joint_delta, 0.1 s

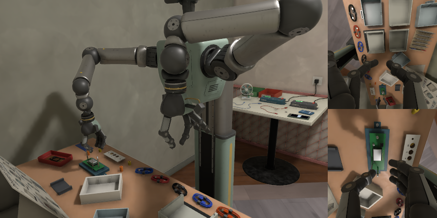R joints 98 47 -118 110 -70 1 -43, 459 -265 123, -7 -2 -100, -97 -24 7, 32, tips 0 -25 145, 23 23 147, 0 25 147, -23 24 147. L joints 144 60 -130 127 -82 24 -30, 414 323 345, 1 1 -100, 100 0 1, 18, tips 0 18 145, 23 -103 129, 0 -17 147, -23 -103 129. Torso joints 811. Base. Camera 814 805 645, -57 -76 -30, -79 61 -5

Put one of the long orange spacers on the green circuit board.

R491472512562493477538497t500500500i500499500m500497500r500499500 L500500500500500500500501t500500500i500500500m500499500r500500500 B500500500
